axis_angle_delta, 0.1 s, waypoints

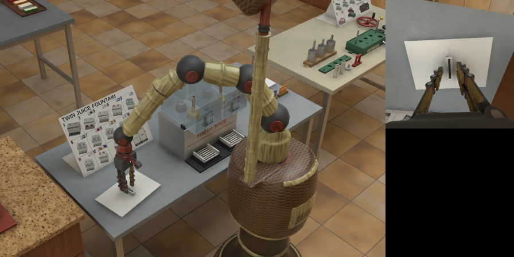R 415 492 53, 0 0 -100, -18 98 0, 38. Base. Camera -985 1368 1616, 59 -53 -61, -66 -75 1

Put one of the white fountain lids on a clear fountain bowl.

position: 0.1 0.0 -1.9; rotation: 0.46 -0.55 -0.69 0.8
base: 0.0 0.1 0.0
